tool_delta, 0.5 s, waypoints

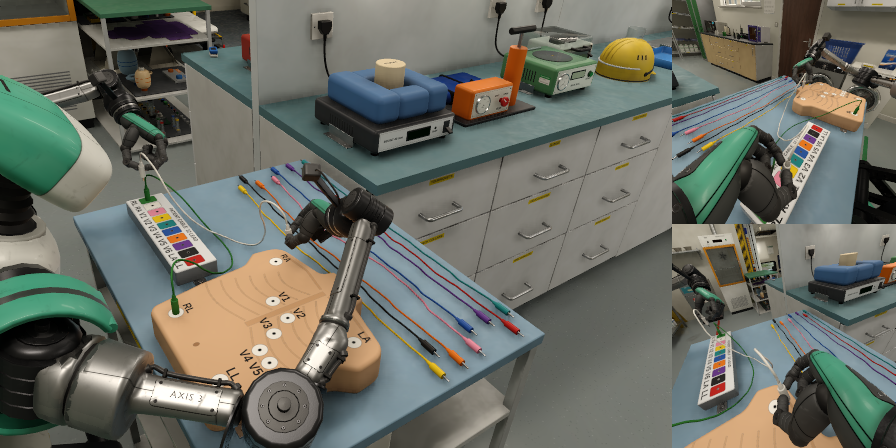R -62 569 841, -68 73 6, 11 2 99, 1, tips 17 35 106, 18 58 108, 7 45 63, -10 43 56, -22 42 51. L -387 558 1055, -4 75 -66, -100 -1 6, 1, tips 20 -35 107, 18 -57 107, 7 -45 63, -10 -43 56, -22 -42 51. Base. Camera 1523, 3 53 84, 100 -5 0

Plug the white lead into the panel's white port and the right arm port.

R510499536500509496499t501507497i501495498m500500500r501500500l501499501 L460494539499510503499t499488493i502511494m500500501r500500500l501501501 B500500500
